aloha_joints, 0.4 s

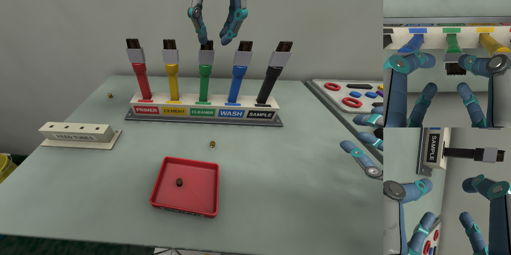R joints -19 46 -21 134 28 -19 50, 357 -216 109, 78 56 -27, 56 -46 69, 49, tips 0 -31 123, 32 0 123, 0 32 123, -31 0 123. L joints 92 29 -79 84 -85 86 -144, 467 44 200, 1 1 -100, -80 60 0, 40, tips 0 27 123, 27 0 123, 0 -27 123, -27 0 123. Torso joints 523. Base. Head 12 46. Camera 154 18 268, 68 15 -72, 22 -98 0
[1.608, 0.510, -1.379, 1.473, -1.483, 1.493, -2.507, 0.32, 0.000, 0.027, 0.123, 0.027, 0.000, 0.123, 0.000, -0.027, 0.123, -0.027, 0.000, 0.123, -0.326, 0.804, -0.362, 2.335, 0.482, -0.335, 0.865, 0.39, 0.000, -0.031, 0.123, 0.032, 0.000, 0.123, 0.000, 0.032, 0.123, -0.031, 0.000, 0.123, 0.523, 0.000, 0.000, 0.000, 0.218, 0.802]

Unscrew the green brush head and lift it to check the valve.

[1.522, 0.511, -1.431, 1.495, -1.559, 1.415, -2.494, 0.32, 0.000, 0.027, 0.123, 0.027, 0.000, 0.123, 0.000, -0.027, 0.123, -0.027, 0.000, 0.123, -0.326, 0.804, -0.362, 2.335, 0.482, -0.335, 0.865, 0.39, 0.000, -0.031, 0.123, 0.032, 0.000, 0.123, 0.000, 0.032, 0.123, -0.031, 0.000, 0.123, 0.523, 0.000, 0.000, 0.000, 0.217, 0.802]
